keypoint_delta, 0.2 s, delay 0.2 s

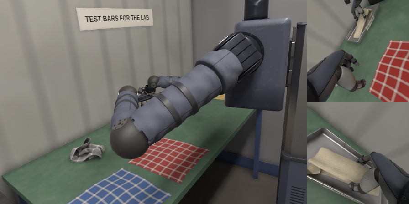R -112 473 1262, 1 100 0, -79 0 62, 60, tips 17 14 124, 23 90 128, 6 87 125, -10 43 56, -22 41 51. L -128 412 867, 0 100 -1, 30 -1 -95, 29, tips 15 -17 124, 15 -77 126, 6 -44 74, -10 -40 66, -21 -39 59. Base. Camera 530, -3 31 95, 100 9 0

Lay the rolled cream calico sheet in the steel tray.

R488512509488499510511499492t500520497i500500500m500483497r500500500l500500500 L500500500502500495499500504t500500500i500500500m500500500r500500501l500500500 B500500500
